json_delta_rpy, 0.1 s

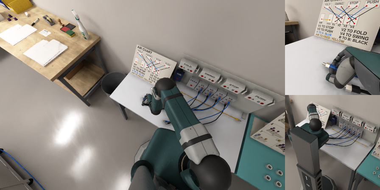R 388 423 847, -10 60 -79, 99 16 0, 1, tips 18 34 106, 19 58 107, 7 44 67. Base. Camera -6 204 1846, 38 22 -90, 50 -86 0

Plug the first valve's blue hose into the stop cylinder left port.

{"arm": {"position": {"x": -0.2, "y": 0.4, "z": -0.3}, "rotation": {"roll": 1.6, "pitch": 0.3, "yaw": -1.0}, "grip": 0.00, "middle": {"middle_x": 0.0, "middle_y": 0.0, "middle_z": -0.9}}}
